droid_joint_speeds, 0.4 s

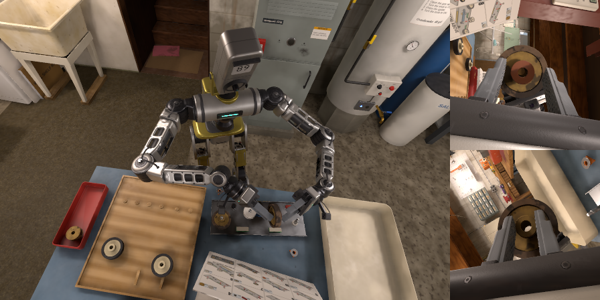R joints 88 33 -75 101 -127 42 141, 577 14 247, 70 63 -33, -38 -7 -92, 26. L joints 66 44 -61 83 -16 36 -1, 584 88 240, 36 -92 15, -13 11 98, 48. Torso joints 356. Base. Camera 776 -221 1014, -53 17 -83, 23 97 5

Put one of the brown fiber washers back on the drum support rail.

[0.00, 0.00, 0.00, 0.00, 0.00, 0.00, 0.00, 0.85, 0.03, -0.08, -0.04, 0.04, -0.04, -0.12, 0.02, 0.56, 0.000, 0.000, 0.000, 0.000]
